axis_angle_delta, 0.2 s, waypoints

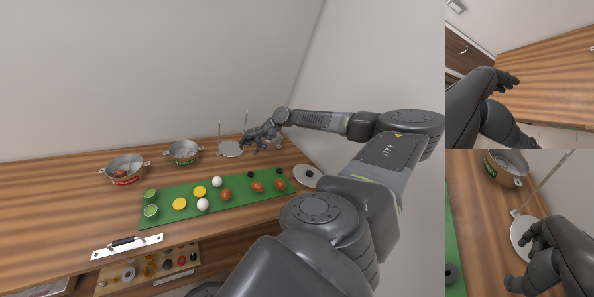R 351 -547 84, -2 7 -100, 96 28 0, 32, tips 15 14 124, 15 80 125, 6 43 74, -10 40 66, -22 39 59. L 454 249 434, 0 0 -100, -100 0 0, 96, tips 15 12 123, 21 -106 124, 4 -106 125, -13 -107 122, -28 -104 102. Base. Head -46 38. Camera 83 -64 544, 51 -57 -65, -72 -70 4

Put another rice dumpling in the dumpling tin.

right position: 0.1 6.8 0.2; rotation: 0.88 0.27 0.40 2.5; gripper: 3.2; thumb: 0.0 0.0 0.0; index: 0.0 0.0 0.0; middle: 0.0 0.0 0.0; ring: 0.0 0.0 0.0; little: 0.1 0.0 0.0
left position: 0.0 0.0 0.0
base: 0.0 0.0 0.0
head: 0.1 0.0
